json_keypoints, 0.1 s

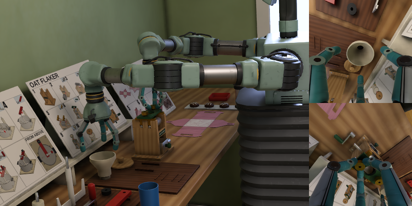R 532 2 183, 0 0 -100, -13 99 0, 18, tips 0 -17 146, 13 6 146, -18 10 145. L 644 304 134, 0 0 -100, 76 65 0, 106, tips 0 62 147, 53 -31 147, -52 -30 147. Base. Camera 18 1798 670, 27 -93 -25, -96 -25 -9
{"right": {"points": [531.7, 2.1, 302.8, 534.2, -17.2, 182.9, 529.4, 20.9, 182.8], "thumb": [0.0, -16.7, 146.4], "index": [13.2, 6.5, 145.6], "middle": [-17.6, 9.9, 145.1]}, "left": {"points": [643.9, 304.6, 253.9, 691.9, 345.2, 133.8, 596.0, 263.2, 134.0], "thumb": [0.0, 61.8, 147.2], "index": [52.8, -30.6, 147.1], "middle": [-52.4, -30.1, 146.8]}, "base": [0.0, 0.0, 0.000]}

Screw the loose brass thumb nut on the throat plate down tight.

{"right": {"points": [533.4, 4.5, 303.6, 527.3, -6.5, 183.6, 539.0, 14.8, 183.5], "thumb": [0.0, -13.7, 145.4], "index": [9.2, 5.5, 144.6], "middle": [-15.6, 7.9, 144.2]}, "left": {"points": [644.2, 305.3, 253.8, 692.3, 346.0, 133.7, 596.3, 263.8, 133.9], "thumb": [0.0, 61.7, 147.2], "index": [53.1, -30.9, 147.0], "middle": [-52.7, -30.2, 146.8]}, "base": [0.2, 0.1, 0.000]}
